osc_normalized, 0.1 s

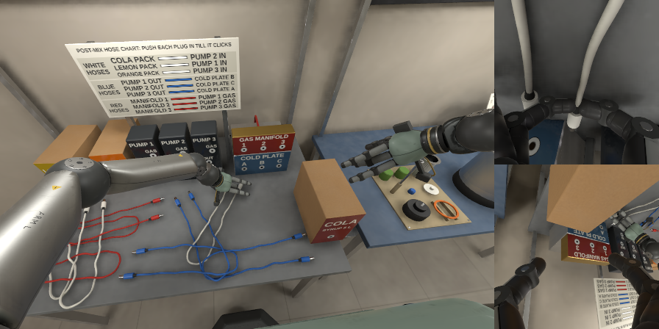R 491 -392 331, 54 38 -75, -58 82 0, 75, tips 0 -47 145, 23 102 129, 0 46 146, -23 102 129. L 665 6 2, 38 -26 -89, 35 93 -12, 1, tips 0 11 127, 23 -96 135, 0 -8 130, -23 -96 135. Base. Camera 133 -12 739, 66 -8 -75, -13 -99 0

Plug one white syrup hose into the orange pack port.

[0.000, 0.000, 0.000, 0.000, 0.000, 0.000, -0.19, 0.000, 0.000, 0.000, 0.000, 0.000, 0.000, 0.000, 0.000, 0.000, 0.000, 0.000, 0.000, 0.000, 0.000, 0.000, 0.000, 0.000, 0.000, 1.00, 0.000, 0.000, 0.000, 0.000, 0.000, 0.000, 0.000, 0.000, 0.000, 0.000, 0.016, 0.008, 0.000, 0.000, 0.000]
